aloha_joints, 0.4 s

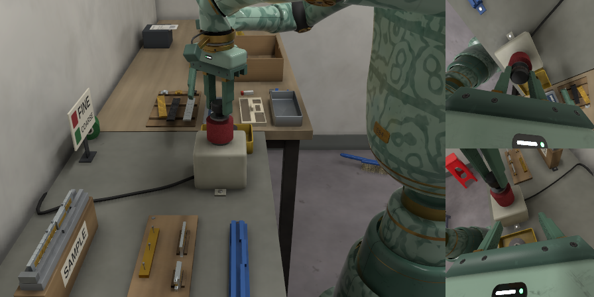R joints 31 56 -28 109 -104 73 -68, 467 -212 151, 22 74 -64, 96 -29 0, 76. L joints 109 -9 -112 71 135 -85 136, 463 -96 173, -1 0 -100, 59 -81 0, 35. Torso joints 330. Base. Camera 583 705 528, -14 -86 -49, -99 16 -2
[1.909, -0.165, -1.962, 1.238, 2.362, -1.485, 2.366, 0.32, 0.538, 0.985, -0.486, 1.906, -1.822, 1.279, -1.184, 0.69, 0.330, 0.000, 0.000, 0.000]

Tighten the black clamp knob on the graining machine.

[1.886, -0.156, -1.935, 1.238, 2.339, -1.515, 2.154, 0.00, 0.536, 0.983, -0.489, 1.904, -1.824, 1.277, -1.185, 0.69, 0.331, 0.000, 0.000, 0.000]
